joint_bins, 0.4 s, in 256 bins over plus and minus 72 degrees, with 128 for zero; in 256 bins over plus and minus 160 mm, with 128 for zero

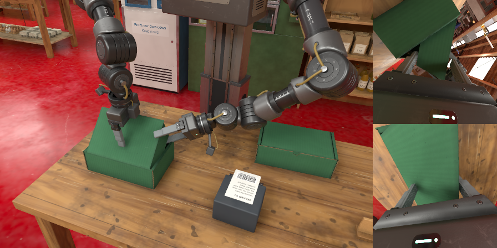R joints 83 -8 -120 60 -65 15 57, 520 -20 135, -15 -3 -99, -96 -24 15, 94. L joints 48 39 -113 100 30 -10 0, 478 81 131, 55 -76 -34, 66 15 73, 81. Torso joints 905. Base. Camera 1038 535 665, -69 -45 -56, -55 83 1

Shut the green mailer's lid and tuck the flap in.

125 139 130 156 140 92 144 215 131 150 124 157 128 99 118 96 128 128 128 128
